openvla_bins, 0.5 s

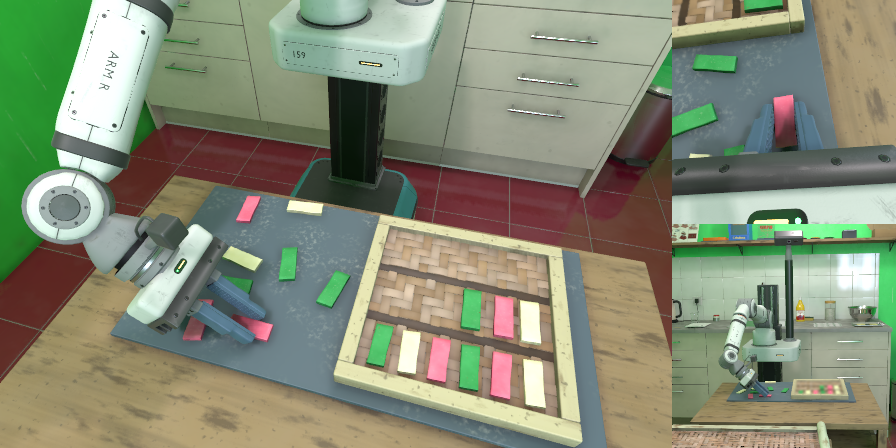R -105 118 491, 71 61 36, -30 72 -63, 21. Camera 1242, -2 -68 -73

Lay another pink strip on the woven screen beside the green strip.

145 105 106 129 150 150 41
